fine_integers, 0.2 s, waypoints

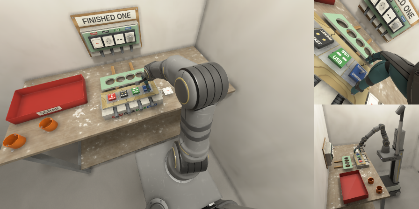R 520 18 102, 0 0 -100, 100 0 0, 81, tips 13 -9 104, 20 84 105, 6 87 105. Base. Camera 7 134 642, 54 -19 -82, -34 -94 0
51978,1785,10193,22232,22158,10,8060,1289,-913,10371,2037,8436,10508,558,8742,10545,0,0,0

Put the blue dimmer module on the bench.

51999,1795,8165,22230,22166,1,6072,1288,336,10432,2043,7480,10545,558,7615,10546,-2,0,0
